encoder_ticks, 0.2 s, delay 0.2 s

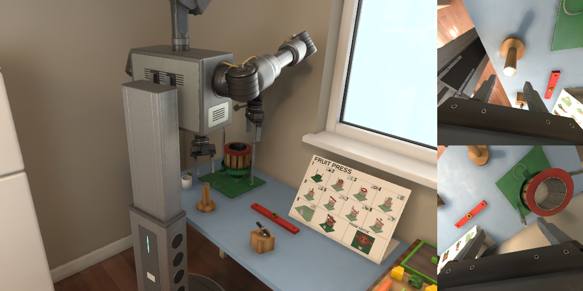R joints 105 8 -124 116 -55 1 -130, 430 -94 1076, 1 0 -100, 60 80 1, 110. L joints 67 6 -120 125 -48 -32 69, 188 4 944, -23 -33 -91, 81 -58 0, 60. Torso joints 926. Base. Camera -875 -874 1667, 73 55 -40, 61 -80 1
3248,2139,633,3363,1427,2055,569,110,2812,2116,683,3472,1496,1688,2833,60,926,0,0,2048

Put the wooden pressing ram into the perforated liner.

3281,2174,625,3424,1427,2054,469,110,2760,2108,662,3416,1538,1671,2778,60,926,0,0,2048
